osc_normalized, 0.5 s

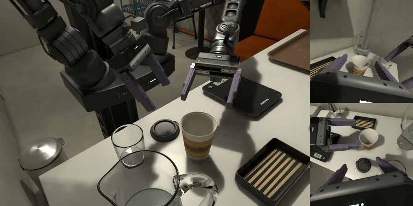R 442 -105 143, 41 27 -87, 52 -85 -1, 105. L 549 -37 146, 46 -86 -24, -88 -47 0, 100. Camera 830 -374 472, -66 44 -61, 61 79 -9

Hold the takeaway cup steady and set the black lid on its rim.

[0.014, 0.035, -0.040, -0.060, 0.056, -0.036, -0.91, 0.009, -0.038, -0.023, -0.001, 0.002, -0.034, -0.82]
